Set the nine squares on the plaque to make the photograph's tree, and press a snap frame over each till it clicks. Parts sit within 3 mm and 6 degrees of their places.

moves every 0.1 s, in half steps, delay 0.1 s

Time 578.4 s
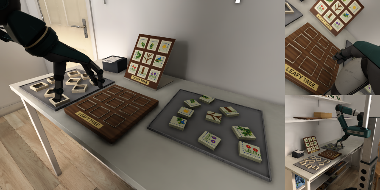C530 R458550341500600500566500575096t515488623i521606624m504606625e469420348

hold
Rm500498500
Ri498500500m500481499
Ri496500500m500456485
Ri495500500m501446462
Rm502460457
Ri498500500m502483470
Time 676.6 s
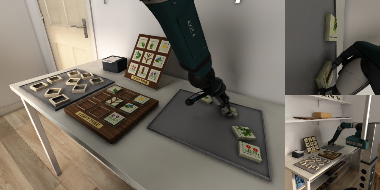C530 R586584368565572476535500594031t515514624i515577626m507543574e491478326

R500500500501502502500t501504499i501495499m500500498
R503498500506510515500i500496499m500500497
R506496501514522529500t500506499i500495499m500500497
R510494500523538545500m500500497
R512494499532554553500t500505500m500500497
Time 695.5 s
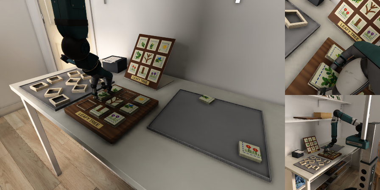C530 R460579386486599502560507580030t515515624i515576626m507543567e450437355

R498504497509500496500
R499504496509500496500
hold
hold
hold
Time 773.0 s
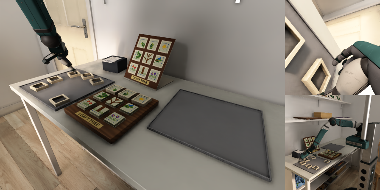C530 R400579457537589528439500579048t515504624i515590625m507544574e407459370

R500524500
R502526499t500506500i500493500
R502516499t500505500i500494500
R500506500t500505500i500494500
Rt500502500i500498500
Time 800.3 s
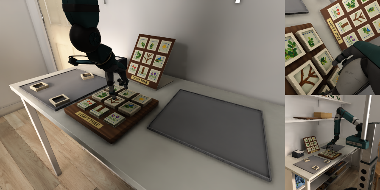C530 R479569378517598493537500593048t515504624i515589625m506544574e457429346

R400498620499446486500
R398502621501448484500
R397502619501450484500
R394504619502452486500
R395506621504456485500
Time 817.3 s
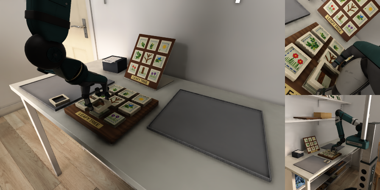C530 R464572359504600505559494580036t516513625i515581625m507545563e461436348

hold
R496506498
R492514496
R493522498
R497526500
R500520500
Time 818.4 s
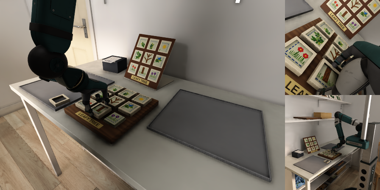C530 R464578359503600504559495581036t516512625i515581625m507545563e462442351

R501504502494500505500t499521496
R500502503495500504500
hold
hold
hold
R500506500t501531494i503471494
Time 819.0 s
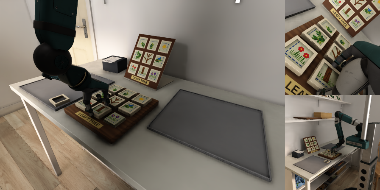C530 R464579359500600500559500581036t516512624i515581625m507545563e462440350

R500512500t501534492i503468492
R500516500t501535492i503467492
R500522500
R500524500498500501500t502535492i504467492
R500526500
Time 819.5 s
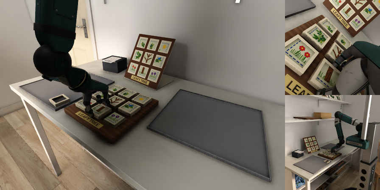C530 R463580359500600501559499581035t515513624i515580625m507545563e462441351

hold
hold
R500512500t502527495i503475495
R502500499t501509499i501491499
R499498498t500499500i500501500
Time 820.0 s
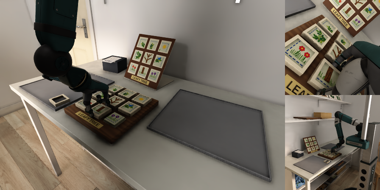C530 R464579359500600500559500581036t515512624i515580625m507545563e462441351

R499498498t500497500i500503500
R498494497t500496500i500505500
R499490498t500492500i500508500m500499505
R499478498t500494500i500508500m500499506
R497468502t499497500i500503500m500500506
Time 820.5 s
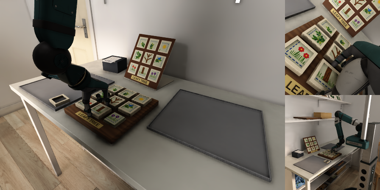C530 R463578359500600500559500581046t516505624i515587625m507544566e461440350

R482464516505502506500m500500506
R462466536510506513500t500501500m500500505
R433470555516510521500t500501500
R410476570522510526500m500500502
R393488570524510529500
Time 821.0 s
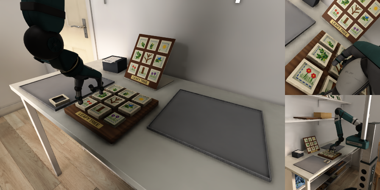C530 R453569368489599509563500578048t515504624i515590625m507544573e453431350

R382502563526508531500
R377520549527504532500
R379536538527502530500
R396550525522500526500
R422556516517498520500
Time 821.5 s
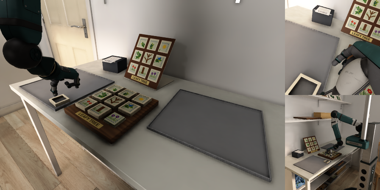C530 R424573382465589531566500575048t515504624i515590625m507544574e431440363

R455538506511498512500
R483516500
hold
hold
R498514501t500506500i500493500
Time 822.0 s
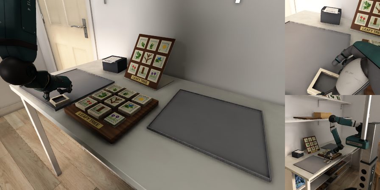C530 R416579383459584536566500575048t515504624i515590625m507544574e423453369

R498528501
R500526500t500505500i500494500
R502516499t500505500i500494500
R502508499i500494500
Rt500501500i500498500
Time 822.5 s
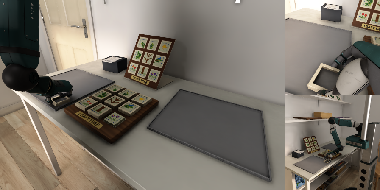C530 R415583384459584536565500576038t515510624i515582625m507544574e423457370

Rt500504500i500496500m500500498
Rm500500497
Rt499505500i500495500m500500497
R500500500m500500497
R500494500m500500497
R500490500m500500497
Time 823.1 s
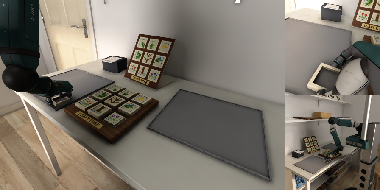C530 R415584384459584536565500576037t515510624i515581625m507544571e423458370

R496490511
R492494523500498500500
R490502527
R494508522499496498500
R495508516489482486500
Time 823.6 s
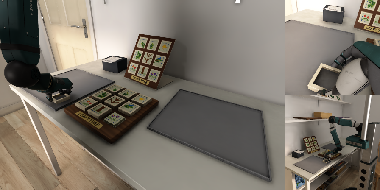C530 R414582387458584535565500576037t515510624i515581625m507544568e422455370

R496504511479464468500
R492498509475440449500
R490498507475422439500
R489498506481412434500
R488500501491410434500
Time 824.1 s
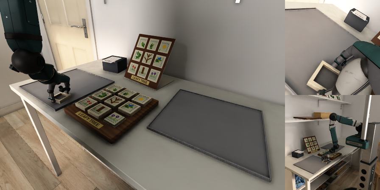C530 R413584389481598508530498595037t515510624i515581625m507544568e419446367

R489500498499422446500
R492500499505440459500
R494500499505466476500
hold
hold
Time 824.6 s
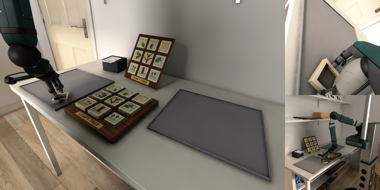C530 R413583389521598506471500596037t515510624i515581625m507544568e414443366

hold
Rt501510499i501490499
R500498500t502517498i502484498m500500499
R500484500t501521497i502480497m500500497
R506468498500502500500
R534448495500510500500t501521497i502478496m500500497
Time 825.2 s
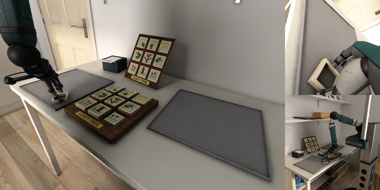C530 R413582389521598507470500595036t515512624i515581625m507544567e414442366

R569436489501522502500m500501498
R607438480501536504500m500501498
R635452467501546504500
R647470453502550503500
R646486438504550502500
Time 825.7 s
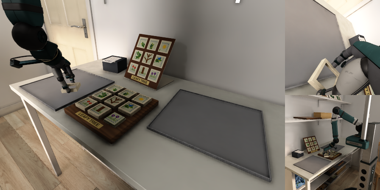C530 R432568385519598503493499600036t515512624i515580625m507545563e428428358

R640500420504552502500
R633506408504552502500
R624514395503552500500
R612520389503552500500
R587526400503544500500
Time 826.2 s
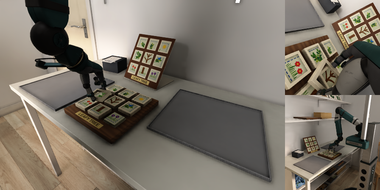C530 R465568365516599498538495593036t515512624i515580625m507545563e456429348

R565528419502534499500
R537518452500518500500
R517508480499508498500
hold
hold
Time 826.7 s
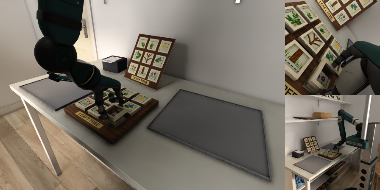C530 R478573349515599496559494580036t515512624i515580625m507545563e471435339

hold
hold
R496506498
R492512496
R493520498502498499500
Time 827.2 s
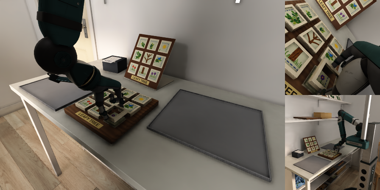C530 R479573348515599496559494580036t515512624i515580625m507545563e471436339

R497524500
R500520500500500500500
R502512499
R504504499
R506502501
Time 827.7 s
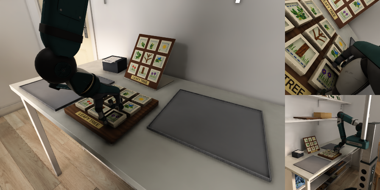C530 R478578348516599496559494580036t515512624i515580625m507545563e473442341

R505502504497500502500
R504504502494500505500t503521497i502479497
R501502502494500505500
R500502500496500505500
hold
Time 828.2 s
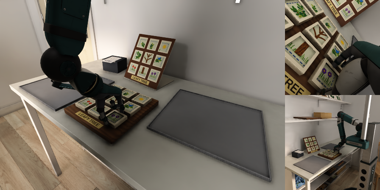C530 R479579348513599493559498581036t516512624i516580625m507545563e473441341

R500500500498500501500
hold
hold
R498506501t501525496i502475495
R497512500t502533493i503468492
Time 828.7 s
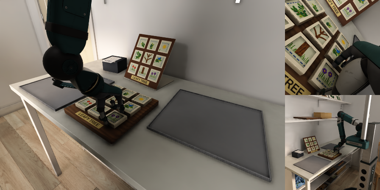C530 R479579348512599492559500581036t516512624i516580625m507545563e473440340

R497516500t502534493i503467492
R500520500
R500522500
R499524498i505467492
R499524498500500500500
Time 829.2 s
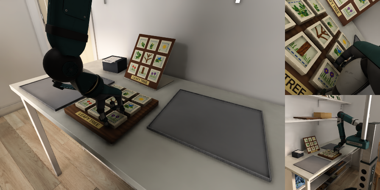C530 R478580349512599492559499581035t514512624i513580625m507545563e473441341

hold
hold
R500510500t501518498i502483498
R500500500t499500500i500499500
R499496498t500498500i500502500
R499496498t500496500i500504500
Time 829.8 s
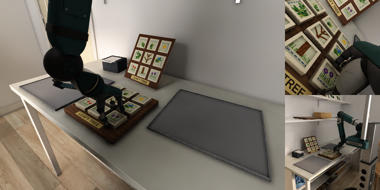C530 R478579348512599492559500581038t514510624i514581625m507545563e473441341

R499494498t500491500i500509500m500499503
R499490498t500488500i500514500m500499507
R499478498t501492500i501510500m500498507
R506458501500502500500i501509500m500500506
R526412505501506502500i501508499m500500505
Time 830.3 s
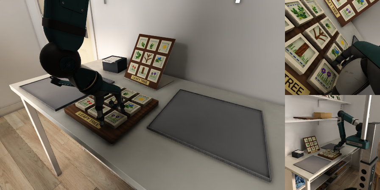C530 R478576348512599492559500581054t515499624i515592626m507543570e472438340

R551372505501514502500i501501500
R581378505502520503500t500501500i500498500
R605414504504526505500
R621458505504528505500
R620486503504526505500
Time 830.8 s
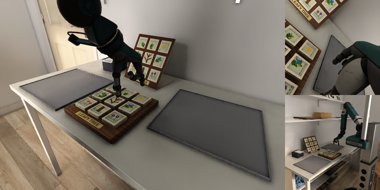C530 R496551350508599493571500570055t515499624i515595625m507543574e462412323

R597498500502522503500
R572500496504516502500
R539500496
hold
hold
